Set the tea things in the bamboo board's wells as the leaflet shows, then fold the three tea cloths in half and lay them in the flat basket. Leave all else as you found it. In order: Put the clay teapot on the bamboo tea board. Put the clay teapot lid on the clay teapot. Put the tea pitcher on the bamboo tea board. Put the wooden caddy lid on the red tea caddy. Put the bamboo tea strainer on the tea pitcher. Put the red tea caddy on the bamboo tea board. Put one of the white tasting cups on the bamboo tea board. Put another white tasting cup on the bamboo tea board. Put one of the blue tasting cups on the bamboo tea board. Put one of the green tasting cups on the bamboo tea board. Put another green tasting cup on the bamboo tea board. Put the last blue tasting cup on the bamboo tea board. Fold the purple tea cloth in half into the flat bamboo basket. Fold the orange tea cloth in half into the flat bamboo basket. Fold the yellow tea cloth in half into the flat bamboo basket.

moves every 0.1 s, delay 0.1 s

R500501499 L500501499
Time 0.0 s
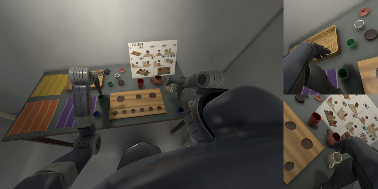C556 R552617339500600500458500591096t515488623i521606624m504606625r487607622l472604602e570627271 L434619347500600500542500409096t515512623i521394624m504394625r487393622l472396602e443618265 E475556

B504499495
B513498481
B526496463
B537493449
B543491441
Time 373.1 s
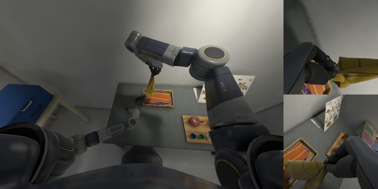C556 R523605366500600500599500512000t515541626i522549625m505547625r490543556l478542551e559551319 L509654353577492563555460427000t513459625i526453625m504448626r490457556l478459551e425625264 E503556

hold
hold
hold
hold
hold
Le504502492
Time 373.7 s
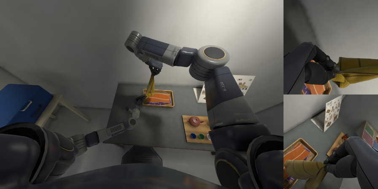C556 R523605366500600500599500512000t515541626i522550625m505547625r490543556l478542551e559551319 L509654353577492563555460427000t513459625i526453625m504448626r490457556l478459551e425625264 E503556

Le508505484
Le510506481
Le510506482
Le510505484
R501500499500499500500 L499500499501501501500
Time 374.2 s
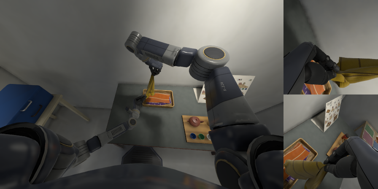C556 R523605366500600500599500512000t515541626i522550625m505547625r490543556l478542551e559551319 L509655353577492563556460427000t513459625i526453625m504448626r490457556l478459551e430628255 E503556

R501500499500497500500e503493499 L498499499502503502500
R502500499500495500500e505491499 L497497500502505504500
R503500499500495500500e505490499 L496496500502505504500
R503500499501494500500e507491499 L496496500503505504500e490496502
R503500498501493500500 L496497500504506505500e491497501
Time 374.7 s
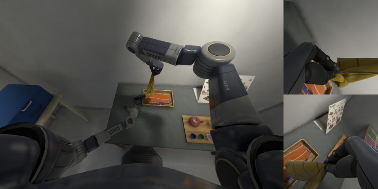C556 R524605366500600500598500520000t515541626i522549625m505547625r490543556l478542551e562547318 L508653353582494556552467421000t513459625i526454624m504448626r490457556l478459551e425626256 E503556

R503500498500493500500e507491498 L495496500504506506500
R503500499500493500500 L495495500504507506500
R503500499500492500500e508492498 L495494501504507506500
R504500499500491500500 L494494501504507506500
R504500498500491500500 L494494501504508506500
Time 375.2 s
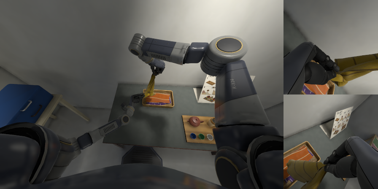C556 R525605366501600500594499533000t515541625i522549625m505547625r490543556l478542551e565544318 L505651353588500547545477414000t513459625i526454624m504448626r490457556l478459551e419623259 E503556

R504501498500491500500 L494493501505509507500
R504500499500491500500 L493493501505509507500
R503500499500490500500 L493493501505509507500
R504500498500489500500 L493492502505509508500
R504501498500489501500 L493491502505509508500
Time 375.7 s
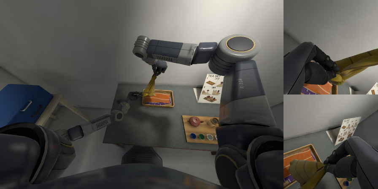C556 R528605365501600500586499552000t515541625i522549625m505547625r490543556l478542551e573542316 L501647354595510530531491405000t513459625i526454624m504448626r490457556l478459551e406612269 E503556

R505501498500490500500e511494496 L493490502505509508500
R505501498500490500500 L493490502504509508500
R504501498500489500500 L492489503503507510500
R504500498500488500500 L492488503501505511500
R504500498500488500500 L492487503499505512500
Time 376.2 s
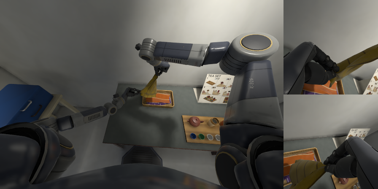C556 R530605365500600500573500568000t514541625i522549625m505548625r490543556l478542551e580540314 L497641355595525517518501402000t513459625i526454624m504448626r490457556l478459551e398601276 E503556

R504501498501488500500 L493486503499505513500
R504502498500488500500 L493486504499505513500
R504501497500488500500 L493486503499505512500
R504501497500488501500 L492486503499505513500e510517485
R504502498500488501500 L492486504499504513500
